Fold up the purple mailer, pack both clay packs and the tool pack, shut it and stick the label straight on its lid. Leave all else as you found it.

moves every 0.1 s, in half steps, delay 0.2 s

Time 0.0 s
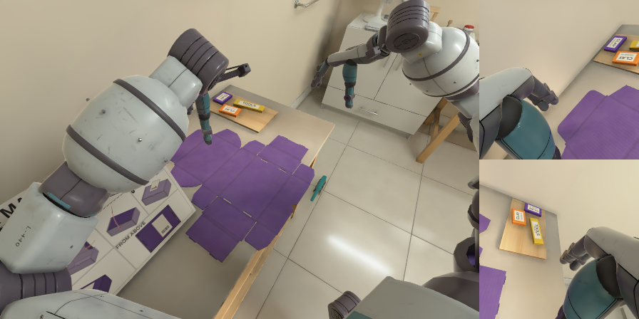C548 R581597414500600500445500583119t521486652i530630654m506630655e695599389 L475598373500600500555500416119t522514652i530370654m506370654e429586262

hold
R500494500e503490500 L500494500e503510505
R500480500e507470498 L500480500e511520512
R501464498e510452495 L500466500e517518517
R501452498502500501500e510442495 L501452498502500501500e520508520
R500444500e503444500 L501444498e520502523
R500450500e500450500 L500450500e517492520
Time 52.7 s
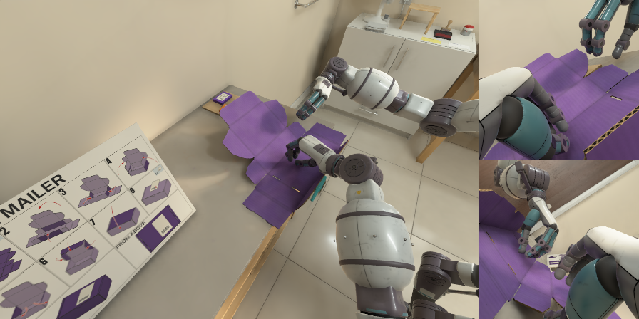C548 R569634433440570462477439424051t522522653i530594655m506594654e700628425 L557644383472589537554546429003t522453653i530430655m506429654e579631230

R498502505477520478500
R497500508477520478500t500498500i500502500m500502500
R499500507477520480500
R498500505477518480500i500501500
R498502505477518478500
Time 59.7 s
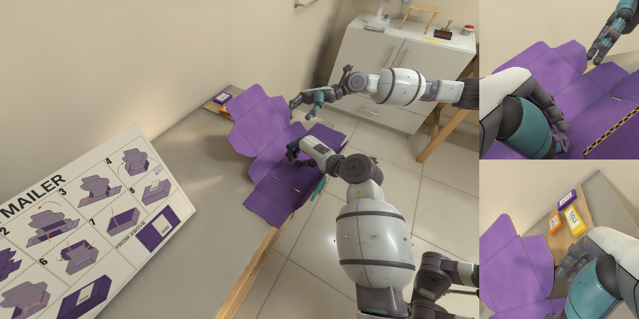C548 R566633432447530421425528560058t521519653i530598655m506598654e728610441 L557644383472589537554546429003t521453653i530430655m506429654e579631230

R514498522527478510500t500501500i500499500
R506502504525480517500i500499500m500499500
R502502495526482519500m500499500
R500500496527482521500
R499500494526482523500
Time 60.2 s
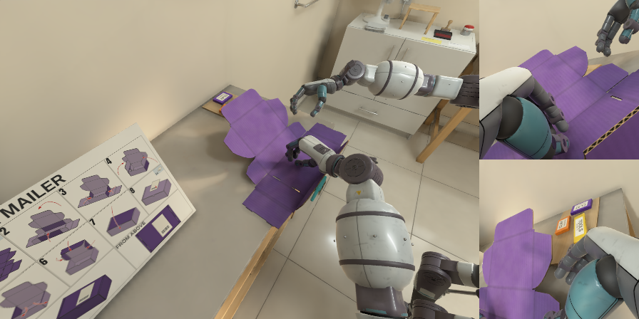C548 R572634439461546420414511549054t521522653i530596655m506597654e727610441 L557644383472589537554546429003t522453653i530430655m506429654e579631230

R499502494523484520500
R498500496515490513500
R497502499504496505500
hold
R498502501
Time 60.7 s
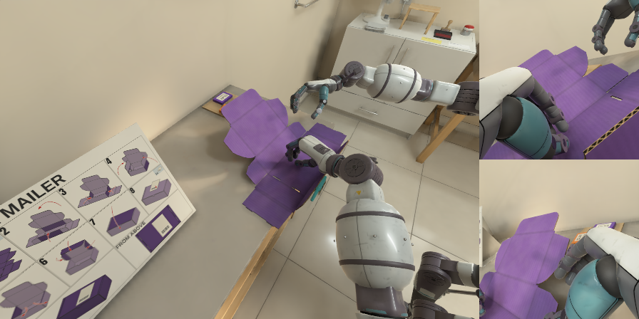C548 R573633438463557427407483534055t521520653i530596655m506596654e726615438 L557644383472589537554546429003t522453653i530430655m506429654e579631230

R498502501501498502500
R499500498510492508500
R500502496521486517500
R500500496525484521500t500501500i500499500m500499500
R500500496525482521500e492514488
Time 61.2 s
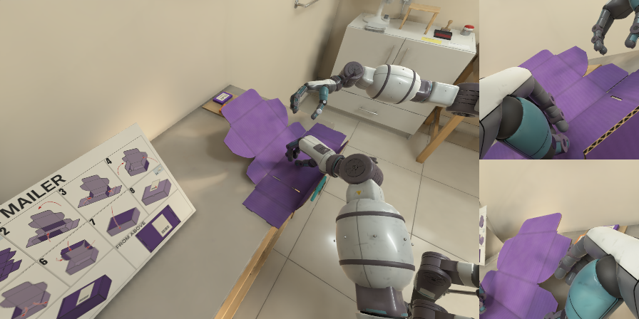C548 R573634438463559428407479530055t521520653i530596655m506596654e725616437 L557644383472589537554546429003t522453653i530430655m506429654e579631230

R502500495525482521500
R502502495525482521500 Lt496516503
R501502493525482521500
R499500494525482521500
R502502495525482521500
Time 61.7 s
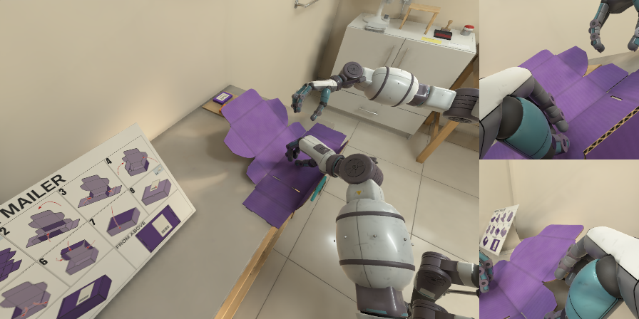C548 R573634437461567437411455508053t521521653i530595655m506595654e723620434 L557644383472589537554546429003t522453653i530430655m506429654e579631230

R501502493525482521500
R502502495525482521500e489506494
R502502495525482521500t500501500i500499500m500499500
R502502495525482521500t500503500i500498500
R501502493525482521500t500501500i500499500
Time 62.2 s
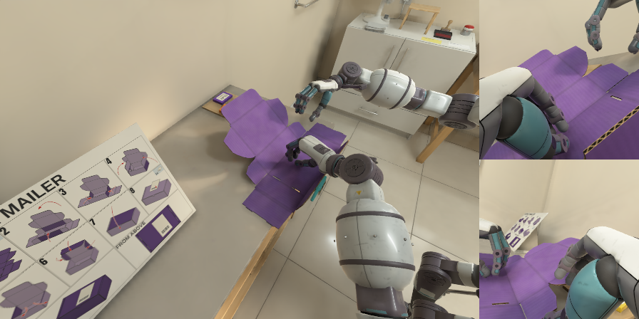C548 R574634435455573448423439480053t521521653i530595655m506595654e719624431 L557644383472589537554546429003t522453653i530430655m506429654e579631230

R500502496525482521500
R502502495527482521500
R502504495527482521500
R502504495525482521500
R502502495525482521500
